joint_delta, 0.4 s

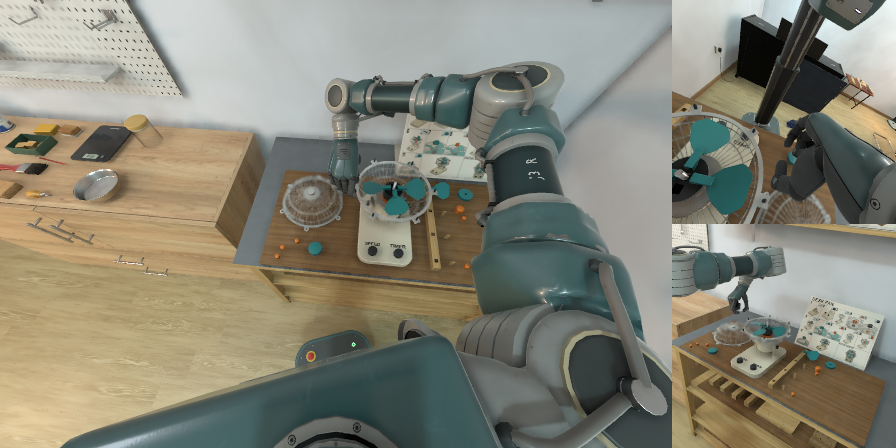R joints 91 33 -110 75 125 -97 -113, 488 -161 233, -8 -18 -98, -90 43 0, 11, tips 17 28 107, 18 66 108, 7 43 74, -10 40 66, -21 39 60. Torso joints 841. Base. Head -14 60. Camera 119 -19 725, 48 -11 -87, -23 -97 0

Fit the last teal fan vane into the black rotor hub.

R503563491480543549581501t500500500i500500500m500500500r500500500l500500500 T498 B500500500
